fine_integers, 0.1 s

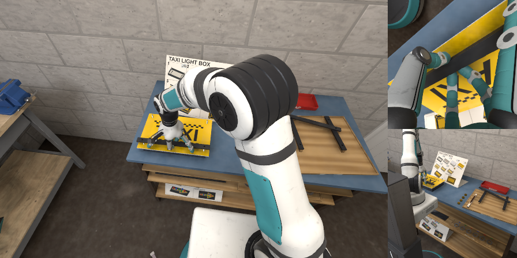R 452 352 89, 0 0 -100, 100 1 0, 19, tips 0 -19 146, 100 -33 140, 11 14 146, -11 14 146, -89 -29 145. Base. Head 8 53. Camera 15 200 796, 59 8 -80, 14 -99 0
45223,35246,8913,-22093,-22325,35,1944,0,-1858,14617,10026,-3258,13976,1063,1357,14616,-1065,1368,14592,-8871,-2917,14538,0,0,0,1396,9263

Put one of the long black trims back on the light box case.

45356,35257,8403,-22078,-22398,-54,412,0,-189,13659,10011,-3245,14016,922,-112,13918,-928,-2,13969,-8857,-2921,14546,-7,-20,-1,1379,9261
